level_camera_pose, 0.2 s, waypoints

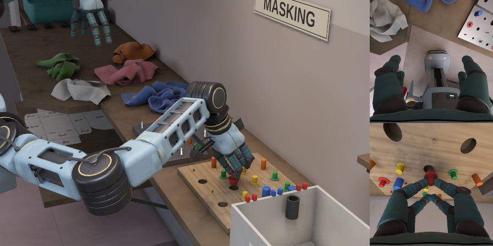R 126 601 1118, 37 90 23, -53 0 85, 7, tips 18 -12 130, 19 11 131, -19 5 131, -19 -6 131. L -279 395 1554, 0 100 0, 67 0 -74, 112, tips 19 66 131, 19 -66 131, -19 -66 131, -19 66 131. Base. Camera 667, 0 40 92, 100 0 0
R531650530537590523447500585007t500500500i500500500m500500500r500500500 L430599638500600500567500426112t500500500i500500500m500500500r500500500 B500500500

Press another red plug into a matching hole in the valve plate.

R529644542535590526442500581000t500508497i500486494m500484492r500517491 L430599639500600500567500426112
